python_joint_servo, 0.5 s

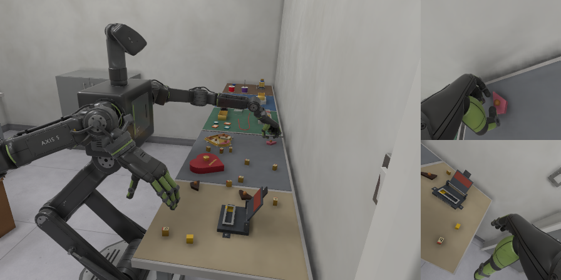R joints 98 116 -74 134 91 -74 20, 288 -422 203, 0 -1 -100, 100 -1 0, 96, tips 15 -12 123, 21 106 124, 4 106 125, -13 107 122, -28 104 102. L joints 68 53 -68 57 61 -53 27, 632 490 26, 1 -1 -100, -94 -33 0, 12, tips 18 -28 106, 17 -66 108, 7 -43 74, -10 -40 66, -21 -39 60. Torso joints 351. Base. Camera 513 -1000 611, -13 92 -38, 99 15 3
right.servo_j([1.706, 2.025, -1.284, 2.347, 1.593, -1.295, 0.356])
right.gripper.move(0.096)
right.move_thumb(0.015, -0.012, 0.123)
right.move_index(0.021, 0.106, 0.124)
right.move_middle(0.004, 0.106, 0.125)
right.move_ring(-0.013, 0.107, 0.122)
right.move_little(-0.028, 0.104, 0.102)
left.servo_j([1.195, 0.926, -1.183, 0.997, 1.070, -0.918, 0.472])
left.gripper.move(0.012)
left.move_thumb(0.018, -0.028, 0.106)
left.move_index(0.017, -0.066, 0.108)
left.move_middle(0.007, -0.043, 0.074)
left.move_ring(-0.010, -0.040, 0.066)
left.move_little(-0.021, -0.039, 0.060)
torso.move(0.351)
base.move(0.000, 0.000, 0.000)

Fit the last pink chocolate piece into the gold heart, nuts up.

left.servo_j([1.166, 0.905, -1.186, 0.983, 1.050, -0.886, 0.493])
